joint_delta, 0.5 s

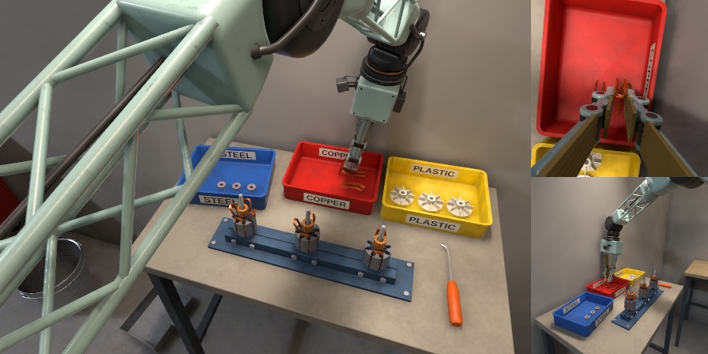R joints 32 66 55 9 61 -109, 925 -505 68, 4 13 -99, 95 -30 0, 16. Torso joints 210. Base. Camera 212 -343 701, 72 6 -69, 3 -100 -6

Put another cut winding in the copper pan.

R500501499499501501516 B500500500
